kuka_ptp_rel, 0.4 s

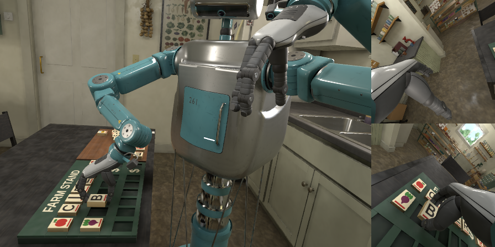R joints 74 16 -103 99 36 -98 127, 457 -85 821, -1 -1 -100, 80 -60 0, 45, tips 15 15 124, 21 75 125, 4 76 125. L joints 68 73 -18 131 83 -105 46, 387 339 1183, 0 0 -100, -100 0 0, 96, tips 15 12 123, 21 -106 124, 4 -106 125. Torso joints 320. Base. Camera 709 509 1234, -68 -69 -27, -73 68 9

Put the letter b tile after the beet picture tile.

R: PTP_REL {A1 -1.25, A2 -1.50, A3 -0.45, A4 -3.00, A5 -0.85, A6 1.43, A7 -0.05}
R: GRIP(30.4)
R: SET_thumb({thumb_x 0.1, thumb_y -2.4, thumb_z 0.3})
L: PTP_REL {A1 -0.19, A2 0.14, A3 0.07, A4 -0.06, A5 0.01, A6 0.19, A7 -0.11}
